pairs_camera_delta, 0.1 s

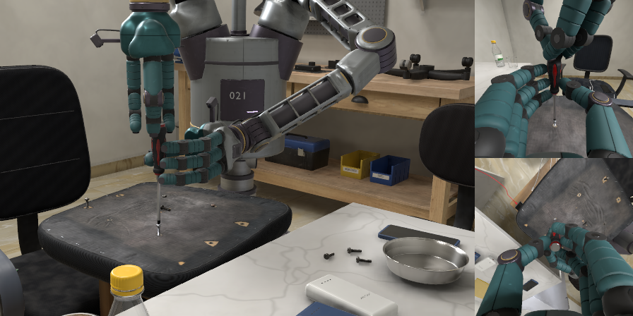R -184 -79 1243, -1 97 24, -19 -24 95, 22, tips 0 -22 232, 37 7 232, 0 28 234, -37 15 235. L -167 6 1279, -61 19 -77, -80 -16 58, 19, tips 0 26 232, 37 -27 235, 0 -22 234, -37 -16 234. Camera 461, 1 -97 -25

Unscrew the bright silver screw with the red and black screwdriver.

R: position x=+0 y=+1 z=+0 rotation rx=-0.1 ry=+0.1 rz=+0.0 grip=-15 thumb thumb_x=+0 thumb_y=+11 thumb_z=-4 index index_x=+0 index_y=+0 index_z=+0 middle middle_x=+0 middle_y=-6 middle_z=-2 ring ring_x=+0 ring_y=-9 ring_z=-3 | L: position x=+0 y=+0 z=+0 rotation rx=+0.0 ry=-0.1 rz=+0.0 grip=+1 thumb thumb_x=+0 thumb_y=+1 thumb_z=+0 index index_x=+0 index_y=-1 index_z=+0 middle middle_x=+0 middle_y=-1 middle_z=+0 ring ring_x=+0 ring_y=-1 ring_z=+0
